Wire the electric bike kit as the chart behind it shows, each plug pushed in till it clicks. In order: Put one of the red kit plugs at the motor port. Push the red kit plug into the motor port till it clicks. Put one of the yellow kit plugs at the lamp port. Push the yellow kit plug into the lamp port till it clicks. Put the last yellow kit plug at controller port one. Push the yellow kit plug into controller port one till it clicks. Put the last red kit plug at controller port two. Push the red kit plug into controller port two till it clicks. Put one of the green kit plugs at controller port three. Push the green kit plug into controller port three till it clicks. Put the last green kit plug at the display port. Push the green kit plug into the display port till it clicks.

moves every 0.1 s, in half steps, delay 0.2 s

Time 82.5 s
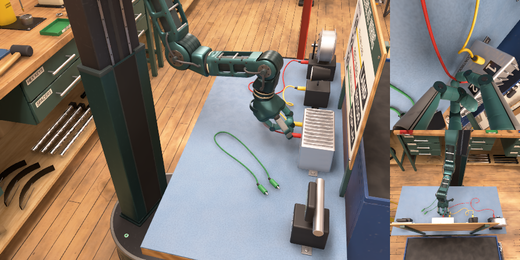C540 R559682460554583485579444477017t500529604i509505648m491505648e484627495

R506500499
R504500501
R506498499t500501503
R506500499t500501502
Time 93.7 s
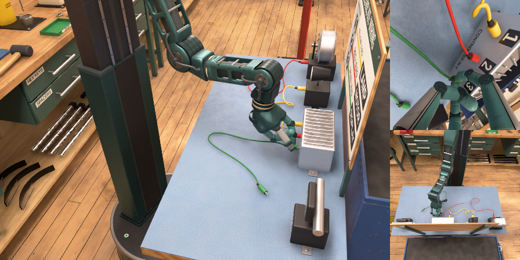C540 R558681446556581484578442478021t500529604i511507650m488507649e486625489

hold
hold
R510498497t500500501
R506500499
R506500499t500500502
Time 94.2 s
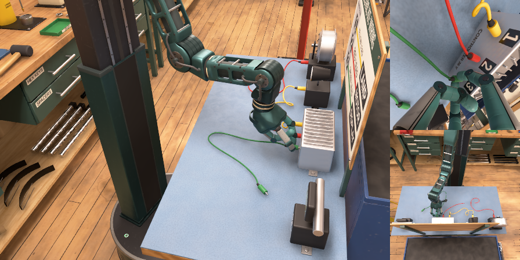C540 R558681446556581484578442478021t500529603i511507650m488507649e486625489

hold
hold
hold
Rt500500498i504502499m497502499
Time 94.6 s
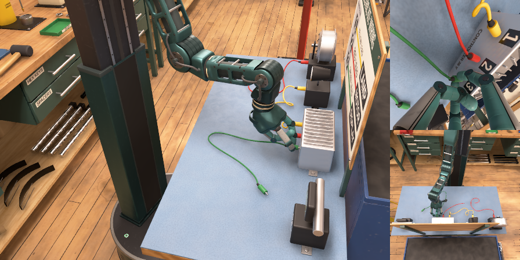C540 R558681446556581484578442478021t500529606i511507650m488507649e486625489

Ri507504499m493504499
Ri507504499m493504499
Ri508505500m492504499
Rt500500501i504502502m496502502
Ri501500503m500500503
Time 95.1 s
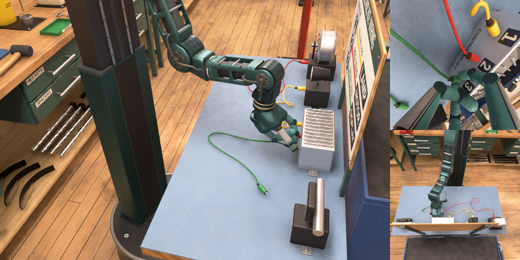C540 R559681446557581484578441478030t500529604i517510648m482510648e486625489

Rt500500502i498499503m503498503
Rt500500502i498499502m502499502
hold
Rm500500501
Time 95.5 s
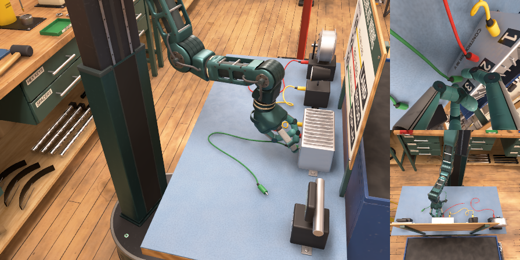C540 R559681446557581484578441478033t500529605i520511652m481511651e486625489

hold
hold
R494500501
R488500503
